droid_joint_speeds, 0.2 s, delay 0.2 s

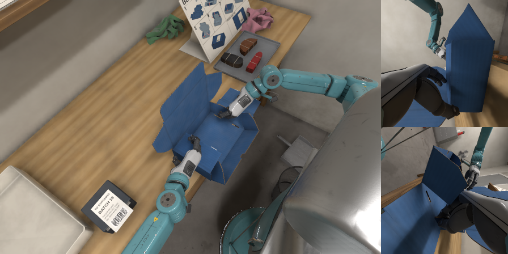R joints 6 60 -4 121 87 -51 -80, 452 -267 877, 58 8 -81, 0 100 10, 0, tips 12 40 123, 22 50 125, 4 55 125. L joints 85 39 -102 121 -5 -20 30, 472 -31 934, 69 -40 -60, 24 91 -33, 67, tips 15 -6 125, 21 -87 126, 4 -88 125. Torso joints 262. Base. Camera 229 172 1628, 35 -36 -87, -81 -58 -8

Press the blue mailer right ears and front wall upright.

[0.00, 0.00, 0.00, 0.00, 0.00, 0.00, 0.00, 1.00, -0.005, -0.029, 0.024, 0.001, 0.021, 0.019, 0.002, 0.006, 0.004, 0.00, -0.01, 0.00, -0.02, 0.00, 0.00, 0.00, 0.29, 0.000, 0.000, 0.000, 0.001, -0.002, -0.005, 0.000, 0.000, 0.000, 0.000, 0.000, 0.000, 0.00]
